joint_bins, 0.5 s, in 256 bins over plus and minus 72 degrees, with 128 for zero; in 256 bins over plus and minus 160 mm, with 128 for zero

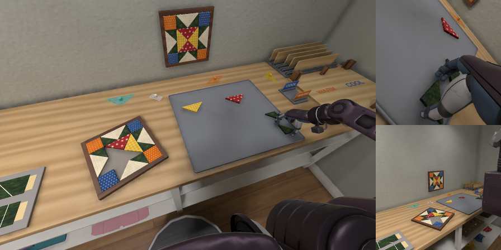R joints 108 101 -127 85 113 -40 -42, 364 -528 19, -1 0 -100, 98 22 0, 59, tips 13 3 105, 20 76 105, 5 75 105, -8 34 56, -18 33 50. Torso joints 622. Base. Head -17 52. Camera 122 -26 516, 59 -18 -78, -29 -96 0

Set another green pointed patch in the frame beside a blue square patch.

128 128 127 128 129 129 127 148 128 132 128 128 123 128 128 122 128 128 128 127 128 128 127 128 128 128 128 128 128
